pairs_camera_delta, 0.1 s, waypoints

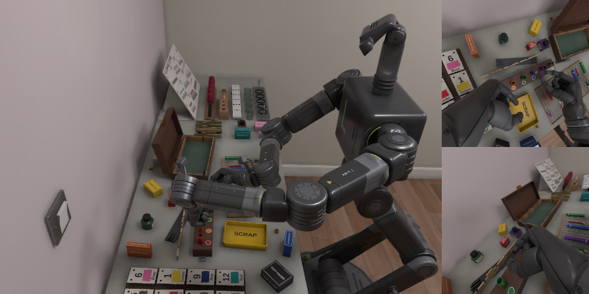R -39 151 1320, -76 64 11, -32 -52 79, 11, tips 15 29 124, 15 65 125, 6 43 74, -10 40 66, -21 39 60. L -23 190 1170, 72 19 67, 65 -50 -56, 7, tips 15 -31 124, 16 -62 125, 6 -44 74, -10 -40 66, -22 -39 59. Base. Camera 980, 2 -83 -56

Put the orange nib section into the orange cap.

R: position x=-7 y=-8 z=-8 rotation rx=+4.9 ry=-0.6 rz=-14.2 grip=+1 thumb thumb_x=+0 thumb_y=+0 thumb_z=+0 index index_x=+0 index_y=+0 index_z=+0 middle middle_x=+0 middle_y=+0 middle_z=+0 ring ring_x=+0 ring_y=+0 ring_z=+0 little little_x=+0 little_y=+0 little_z=+0 | L: position x=+0 y=+1 z=+0 grip=-2 thumb thumb_x=+0 thumb_y=-3 thumb_z=+0 index index_x=+0 index_y=+3 index_z=+0 middle middle_x=-1 middle_y=+0 middle_z=+0 ring ring_x=+0 ring_y=+0 ring_z=-1 little little_x=+1 little_y=+0 little_z=+0 | base forward=-1 left=+0 turn_left=+0.0
